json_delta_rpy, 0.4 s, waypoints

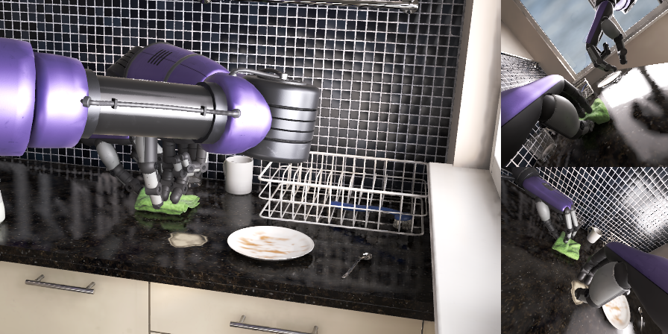R 627 205 112, 0 0 -100, 84 54 0, 24, tips 26 56 217, 41 107 219, 11 107 219, -17 70 116, -38 69 104. L 697 451 51, 36 -43 -83, -53 63 -56, 21, tips 26 -58 218, 41 -105 219, 11 -105 219, -17 -71 114, -37 -69 103. Camera -12 -1170 614, 52 81 -27, 85 -53 4

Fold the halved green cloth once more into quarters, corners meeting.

{"right": {"thumb": {"thumb_x": 0.2, "thumb_y": 0.0, "thumb_z": 0.0}, "index": {"index_x": 0.0, "index_y": 0.6, "index_z": 0.0}, "middle": {"middle_x": 0.1, "middle_y": -0.3, "middle_z": 0.1}, "ring": {"ring_x": -0.1, "ring_y": -0.3, "ring_z": 0.3}, "little": {"little_x": 0.8, "little_y": -0.8, "little_z": -0.2}}, "left": {"position": {"x": -1.2, "y": 0.9, "z": 0.1}, "thumb": {"thumb_x": 0.0, "thumb_y": -0.3, "thumb_z": 0.0}, "index": {"index_x": 0.0, "index_y": 0.1, "index_z": 0.0}, "middle": {"middle_x": 0.0, "middle_y": 0.3, "middle_z": -0.1}, "ring": {"ring_x": -0.1, "ring_y": 0.5, "ring_z": 0.7}, "little": {"little_x": 0.7, "little_y": 0.5, "little_z": 0.6}}}
